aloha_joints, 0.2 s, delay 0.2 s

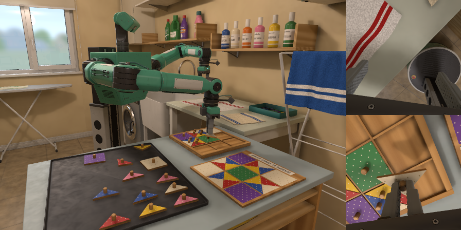R joints 91 28 -98 83 -88 83 13, 664 -135 87, -1 -1 -100, 66 -75 0, 11. L joints -9 105 17 127 106 -87 40, 406 412 222, 0 0 -100, 0 -100 0, 110. Torso joints 642. Base. Camera 1021 -1093 439, -48 84 -26, 87 50 -1
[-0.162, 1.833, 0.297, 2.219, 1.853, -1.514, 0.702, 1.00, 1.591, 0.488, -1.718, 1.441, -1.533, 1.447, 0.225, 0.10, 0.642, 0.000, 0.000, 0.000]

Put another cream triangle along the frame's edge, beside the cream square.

[-0.162, 1.833, 0.297, 2.220, 1.853, -1.513, 0.703, 1.00, 1.576, 0.217, -1.719, 1.229, -1.522, 1.438, 0.056, 0.00, 0.642, 0.000, 0.000, 0.000]
